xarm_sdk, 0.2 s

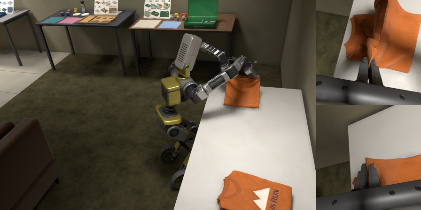R 630 -118 975, 62 -23 -75, -55 -82 -20, 5. L 454 -1 976, 42 -6 -90, -54 -82 -20, 5. Base. Camera -642 -1779 2133, 20 80 -57, 95 -31 -9
right.set_servo_cartesian([629.8, -118.1, 975.0, -165.4, -39.0, -43.1])
right.set_gripper_position(36)
left.set_servo_cartesian([453.9, -1.1, 975.6, -167.5, -22.3, -38.3])
left.set_gripper_position(36)
base.move(0.0, 0.0, 0.0)

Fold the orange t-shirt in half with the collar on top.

right.set_servo_cartesian([625.9, -137.1, 974.9, -165.3, -39.5, -44.6])
right.set_gripper_position(0)
left.set_servo_cartesian([453.3, -15.1, 975.6, -167.5, -22.3, -40.3])
left.set_gripper_position(0)
base.move(0.0, 0.0, 1.8)
